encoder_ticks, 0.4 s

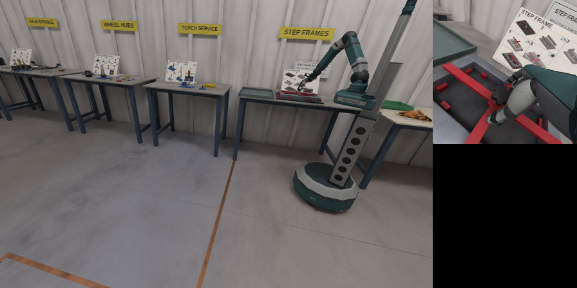R joints 27 31 117 -9 29, 574 -232 954, 24 21 -95, 64 -77 -1, 58, tips 15 -3 124, 15 96 126, 6 44 74. Torso joints 675. Base. Camera -209 1831 1313, 61 -63 -48, -70 -71 5
2359,2405,3376,1950,2381,58,15,-3,124,15,96,126,6,44,74,675,0,0,2048

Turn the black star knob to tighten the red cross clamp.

2373,2357,3442,1952,2238,58,15,-3,124,16,97,126,6,44,74,675,0,0,2048
